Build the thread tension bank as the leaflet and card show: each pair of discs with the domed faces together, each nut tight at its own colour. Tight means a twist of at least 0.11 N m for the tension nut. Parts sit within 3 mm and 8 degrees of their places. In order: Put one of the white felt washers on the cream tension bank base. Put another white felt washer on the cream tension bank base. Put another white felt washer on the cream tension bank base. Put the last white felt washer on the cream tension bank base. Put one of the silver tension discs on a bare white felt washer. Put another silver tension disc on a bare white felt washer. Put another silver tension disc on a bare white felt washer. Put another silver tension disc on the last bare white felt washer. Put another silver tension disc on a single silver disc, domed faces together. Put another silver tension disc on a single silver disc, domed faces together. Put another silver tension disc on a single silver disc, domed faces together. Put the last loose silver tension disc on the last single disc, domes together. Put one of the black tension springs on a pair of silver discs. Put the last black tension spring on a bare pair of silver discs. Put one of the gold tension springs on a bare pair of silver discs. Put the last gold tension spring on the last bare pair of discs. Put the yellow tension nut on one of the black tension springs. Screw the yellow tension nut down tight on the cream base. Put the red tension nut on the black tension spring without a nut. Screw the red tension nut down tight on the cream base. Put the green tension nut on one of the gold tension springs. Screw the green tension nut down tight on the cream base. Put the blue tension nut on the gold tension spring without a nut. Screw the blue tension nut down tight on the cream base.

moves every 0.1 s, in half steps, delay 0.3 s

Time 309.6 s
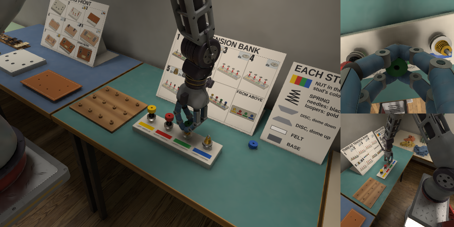C538 R521622392500600500556500417000t520498644i518505646m482506645r482494646e484476367

R502500502500622498500t499504497i500486492m500487493r500514492
R502500502500614498500t499493501i500500498m500500499r500500498
R502500502500574500500t499486503i500511500m500510501r500490500
Rt499485504i500513501m500511502r500489501
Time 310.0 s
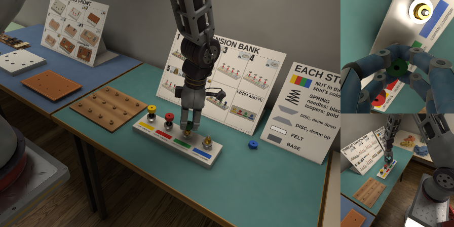C538 R521622392500600500461500408000t520498643i518505646m482506645r482494646e484476367

Rt498486503i500513502m500512502r500489502
R500500500500500500500t499495501
Rt499500500i500502500m500502500r500499500
R500500500500492500500t500502500i500498500m500499500
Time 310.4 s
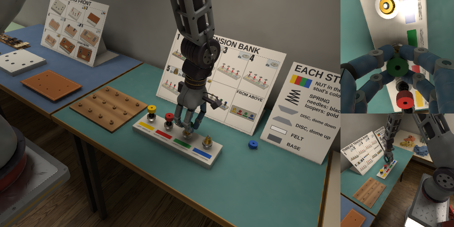C538 R521622392500600500434500425014t519484647i518515646m482515646r482485646e484476367

R500500500500450500500m500498500
R500500500500406500500
R500500500500382500500
R500498500500378500500
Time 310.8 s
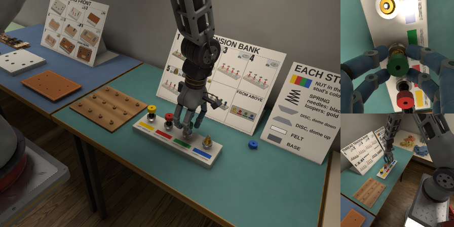C538 R522622392500600500445500417019t518483647i518518647m482518647r482482646e484476367

R500498500502378500500
R500500500502378500500
R500500500502378500500
R500500500500378500500
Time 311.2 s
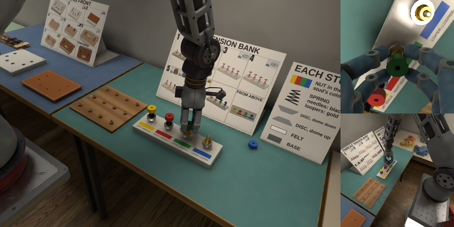C538 R522621392500600500528500404018t518483647i518517647m482517647r482483646e484476367

R500500500500378500500
R500500500502378500500
R500500500502378500500
R500500500500378500500
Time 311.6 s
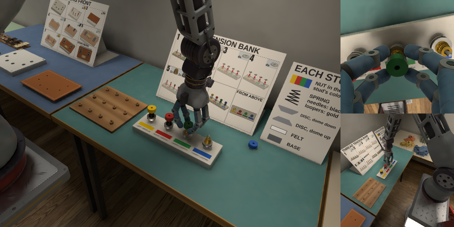C538 R522621392500600500592500461018t518483647i518517647m482517647r482483646e484476367

R500500500500378500500
R500500500500378500500
R500500500500378500500
R500500500500378502500
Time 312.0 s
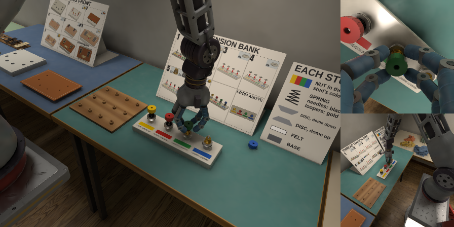C538 R522621392500600500593500537018t518483647i518517647m482517647r482483646e484476367

R500500500502378502500
R500500500502378500500
R500500500500378500500
R500500500500378500500
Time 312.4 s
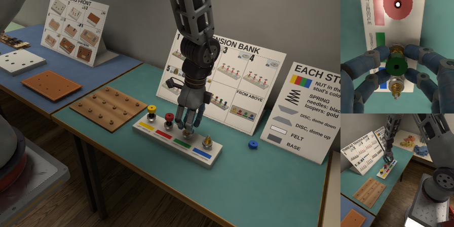C538 R522621392500600500530500595018t518483647i518517647m482517647r482483646e484476367

R500500500500378500500
R500500500502378500500
R500500500502378500500
R500500500500378500500t500502500i500498500m500498500r500501500
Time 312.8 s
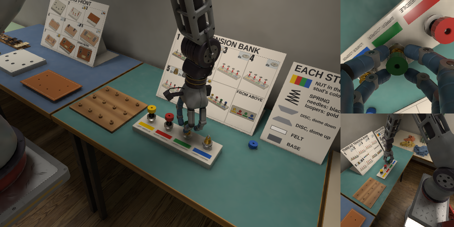C538 R522621392500600500445500583018t518483647i518517647m482517647r482483646e484476367

R500498500500378500500t500506500i500495500m500495500r500505500
R500500500500386500500i500495500m500495500
R500500500500426500500t500506500i500495500m500495500r500505500
Rt500506500i500495500m500494500r500505500
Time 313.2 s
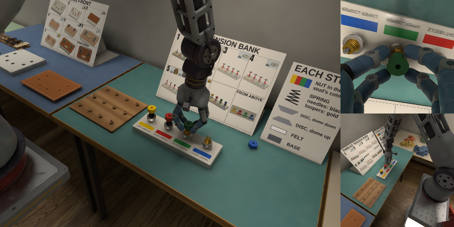C538 R522621392500600500400500510016t518484647i518516647m482516647r482483646e484476367

Rt500506500i500499500m500494500r500505500
R500500500500500500500t500506499m500494499r500505500
Rt500503499i500497499m500497499r500501500
Rt500508496i500488495m500489495r500509496
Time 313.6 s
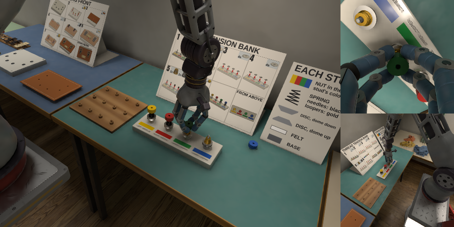C538 R522621392500600500406500466005t518491648i518512647m482511647r482490647e484476367

R500500500500508500500t500513493i500480491m500482491r500516492
R500502500500550500500t500513493m500482491r500516492
R500500500500594500500
R500500500500618500500t499512495i500483492m500483492r500514493
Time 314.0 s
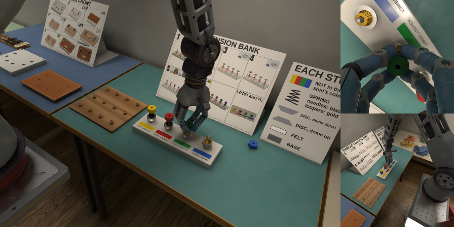C538 R521621392500600499405500468000t519494646i518508646m482508646r482493646e484476367

R500500500500622500500t499513494i500481491m500481491r500517492
R500500500498622500500t499514493i500479489m500479489r500519490
R500500500498622500500t499515492i500478489m500478488r500520489
R500500500498622500500
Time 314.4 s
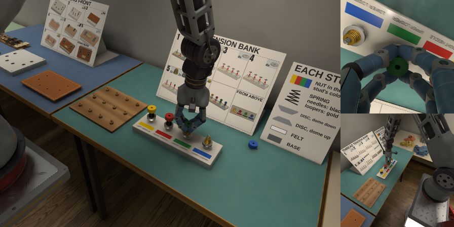C538 R521622392500600500410500543000t519495646i518508646m482506646r482494645e484476367

R500500500500622500500
R500500500500622500500
R500500500500622500500
R500500500498622500500
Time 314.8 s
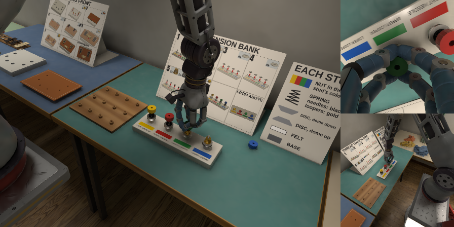C538 R521622392500600500465500594000t520496646i518507646m482506646r482494645e484476367

R500500500498622500500
R500500500498622500500
R500500500500622500500
R500500500500622500500
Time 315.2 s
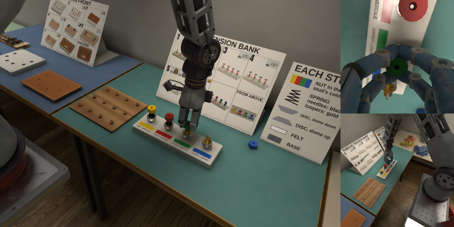C538 R522622392500600500560500580000t520496646i518507646m482506646r482494645e484476367

R500500500498622500500
R500500500498622500500
R500500502500622498500
R500500502500622498500
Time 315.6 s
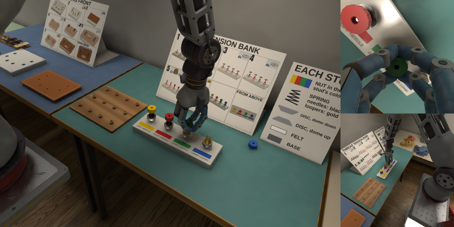C538 R522622392500600500599500515000t520496646i518507646m482506646r482494645e484476367

R500500502498622500500
R500500502498622500500
R500500502500622500500
R502500502500622500500
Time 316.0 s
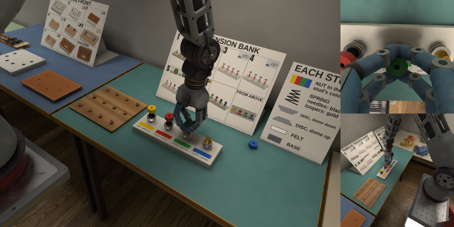C538 R521622392500600500566500425000t520496646i518507646m482506646r482494645e484476367

R502500502500622500500r500519490
R502500502498622500500t499508495i500486492m500486492r500513493
R502500502498614500500t499496499i500499498m500500498r500500499
R502500502500574500500t499488501i500509501m500510501r500490501
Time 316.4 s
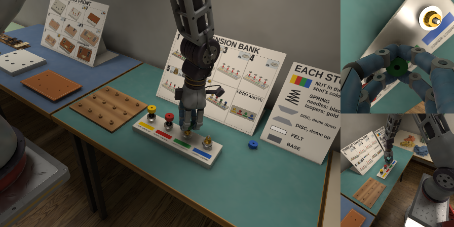C538 R521622392500600500494500400000t520496646i518507646m482506646r482494645e484476367

Rt499487502i500510502m500511501r500489502
Rt499489501i500510501m500511501r500488502
R500500500500500500500t499496500i500508501m500508500r500494501
Ri500502500m500502500r500498500
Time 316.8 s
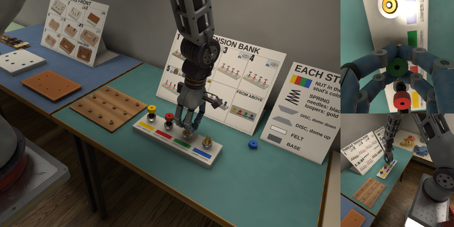C538 R522622392500600500434500425011t519486646i518513646m482513646r482487646e484476367

R500500500500492500500t500501500i500499500m500499500r500501500
R500500500500450500500
R500500500500406500500
R500500500500384500500
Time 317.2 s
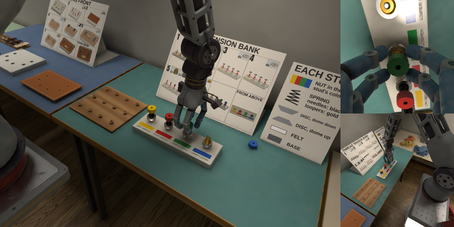C538 R522622392500600500435500424021t518482646i518519647m482519646r482482647e484476367

R500500500502378500500
R500500500502378500500
R500500500502378500500
R500500500500378500500
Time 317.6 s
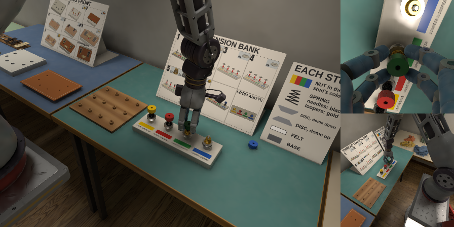C538 R522622392500600500496500400019t518483646i518517647m482517646r482483647e484476367

R500500500500378500500
R500500500502378500500
R500500500502378500500
R500500500500378500500
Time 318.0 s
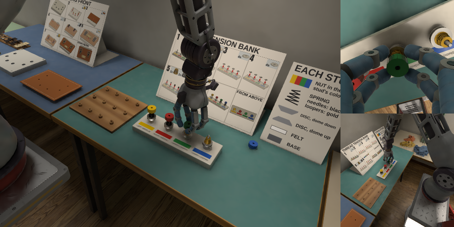C538 R522622392500600500582500442019t518483646i518517647m482517646r482483647e484476367

R500500500500378500500
R500500500502378500500
R500500500502378500500
R500500500500378500500
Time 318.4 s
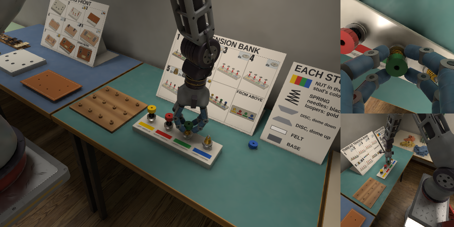C538 R522622392500600500596500527019t518483646i518517647m482517646r482483647e484476367

R500500500500378500500
R500500500500378500500
R500500500500378500500
R500500500500378500500
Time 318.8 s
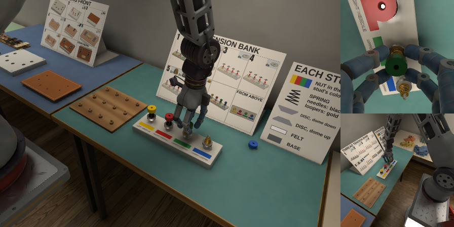C538 R522622392500600500550500587019t518483646i518517647m482517646r482483647e484476367

R500500500500378502500
R500498500500378502500
R500500500502378500500
R500500500502378500500
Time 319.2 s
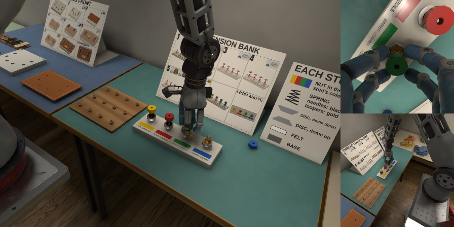C538 R522622392500600500464500593019t518483646i518517647m482517646r482483647e484476367

R500500500500378500500t500501500i500498500m500499500r500502500
R500500500500378500500t500505500i500495500m500496500r500505500
R500500500502386500500r500505500
R500500500502428500500t500505500i500495500m500495500r500506500
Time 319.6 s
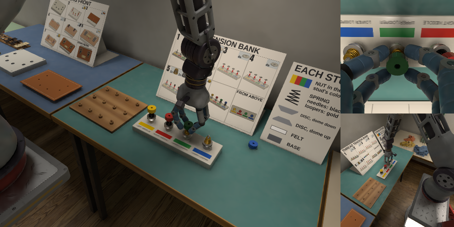C538 R522622392500600500405500531019t518483646i518517647m482517646r482483647e484476367

R500498500500472500500t500505500i500495500m500495500r500506500
Rt500505500i500498500m500495500r500506500
R500500500t500505500i500500499m500495500r500506500
R500500500500508500500t500505500i500500499m500495500r500501499
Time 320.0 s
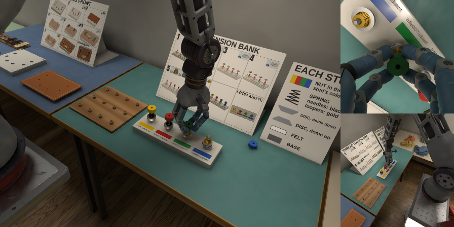C538 R522622392500600500406500467009t518488646i518513647m482513646r482489647e484476367

R498502500500550500500t500505500m500494500
R498502500500596500500t500504498i500495498m500495497r500507497
R500504500498618500500t500509495i500486494m500487493r500516493
R500502500498622500500t499515492i500478490m500480489r500524489
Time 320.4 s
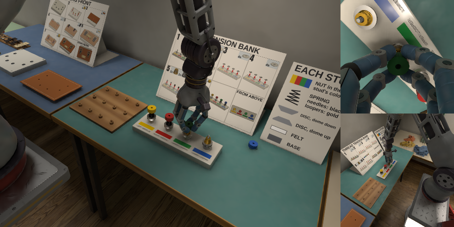C538 R522621392500600500402500480005t519492648i518513647m482509648r482491647e484476367

R500500500500622500500t499516491i500477489m500478488r500524487
R500500500500622500500
R500500500498622500500
R500500502498622500500r500522488
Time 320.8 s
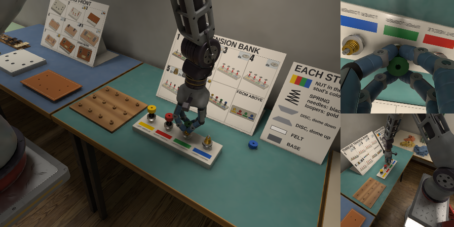C538 R522622392500600500415500553000t519495646i518508645m482507646r482495646e484476367

R500500500500622500500t499509495
R500500500500624500500
R500500500500624500500
R500500500500622500500
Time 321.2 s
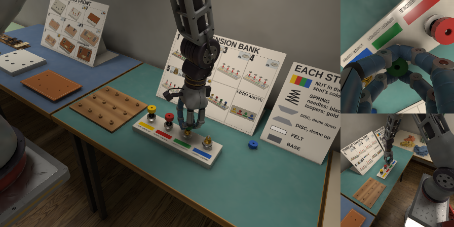C538 R521622392500600500487500599000t520499644i518507645m482507646r482495646e484476367

R500500500500622502500
R500500500500622502500
R500500500498622500500
R500500502498622500500
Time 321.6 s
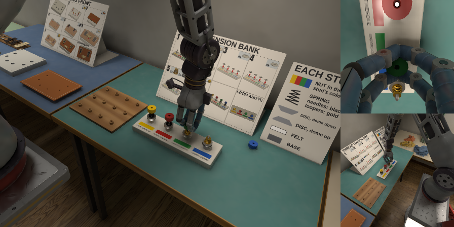C538 R521622392500600500569499572000t520499644i518506645m482507646r482495646e484476367

R500500502500622500500
R500500502500624500500
R500500502500624500500
R502500502500622500500
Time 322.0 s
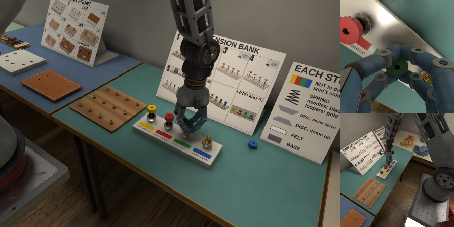C538 R521622392500600500600500492000t520499644i518506645m482507646r482495646e484476367

R502500500500622498500t498509495
R502500502498622498500
R502500502498622500500
R502500502500622500500i500482491
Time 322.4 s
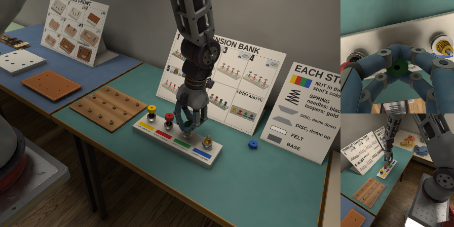C538 R521622392500600500556500417000t520500644i518507645m482507646r482495646e484476367

R502500500500624498500t499503498i500488494m500486493r500514492
R502500500498616498500t499492501i500500499m500499498r500499498
R502500502500574500500t499484503i500509502m500509501r500489501
R502500502500528500500t499483503i500512502m500511501r500488501
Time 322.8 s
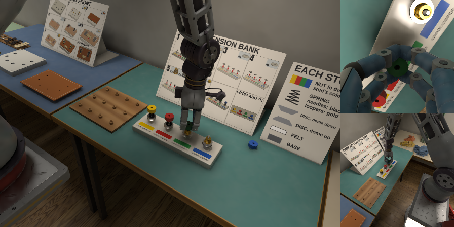C538 R521622392500600500461500408000t520500644i518507645m482507646r482495646e484476367

Rt498485503i500512502m500511501r500487501
Rt499495501i500508501m500508501r500492501
R500500500500492500500t499500500i500501500m500502500r500498500
R500500500500452500500t500502500m500499500r500501500
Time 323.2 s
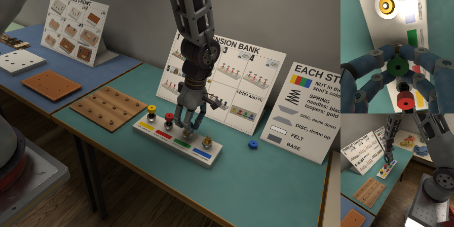C538 R522622392500600500433500426015t519484646i518515646m482515646r482486646e484476367

R500500500502408500500
R500500500502386500500m500498500
R500500500500384500500i500499500
R500500500500384500500
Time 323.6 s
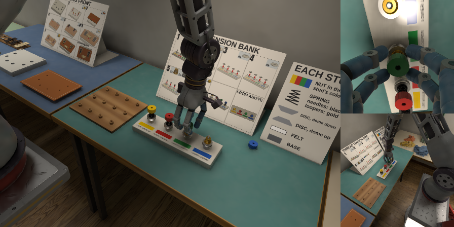C538 R522622392500600500452500412020t518482647i518518647m482519647r482482647e484476367

R500500500502382500500
R500498498502382500500
R500498500500382500500
R500500500500382500500
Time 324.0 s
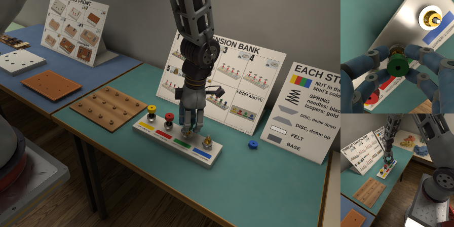C538 R522622392500600500534500406019t518483647i518517647m482517647r482482646e484476367

R500502500500382500500
R500500500502384502500
R500500500502384502500
R500500500502382500500
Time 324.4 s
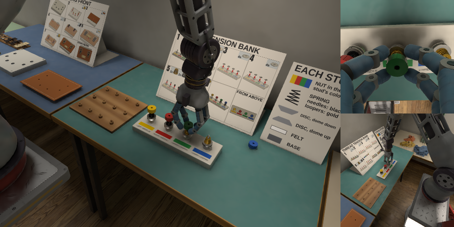C538 R522622392500600500593500464019t518483647i518517647m482517647r482482646e484476367

R500500500500382500500
R500500500500382500500
R500500500500382500500
R500500500502382500500
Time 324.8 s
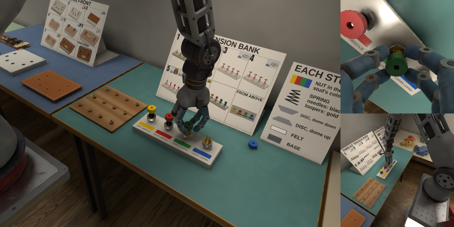C538 R522622392500600500583500556019t518483647i518517647m482517647r482482646e484476367

R500500500502382500500
R500500500500384500500
R500498500500384500500
R500500500500382500500
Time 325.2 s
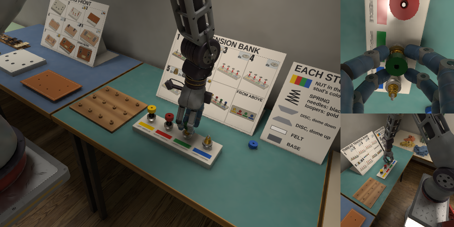C538 R522622392500600500522500597019t518483647i518517647m482517647r482482646e484476367

R500500500500382500500t500502500i500498500m500498500r500501500
R500500500500382500500t500505500i500495500m500495500r500505500
R500500500502390500500t500505500i500495500
R500500500500430500500t500505500i500495500m500495500r500505500
